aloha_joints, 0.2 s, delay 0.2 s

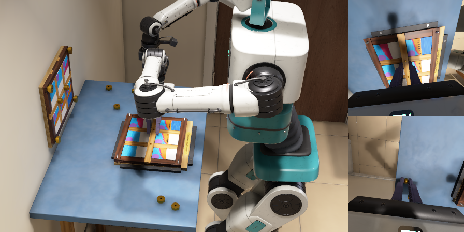R joints 77 62 -96 104 -100 76 -136, 430 -319 18, 0 0 -100, 0 100 0, 16. L joints 80 -1 -97 86 -100 96 -1, 382 -21 41, 0 23 -97, -100 0 0, 19. Torso joints 309. Base. Camera 174 1424 1207, 8 -79 -60, -99 -11 1
[1.388, -0.015, -1.692, 1.504, -1.752, 1.672, -0.026, 0.15, 1.352, 1.081, -1.669, 1.819, -1.745, 1.319, -2.372, 0.13, 0.309, 0.000, 0.000, 0.000]

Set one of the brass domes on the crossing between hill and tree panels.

[1.389, -0.013, -1.692, 1.509, -1.752, 1.672, -0.023, 0.26, 1.352, 1.081, -1.669, 1.819, -1.745, 1.319, -2.372, 0.06, 0.309, 0.000, 0.000, 0.000]
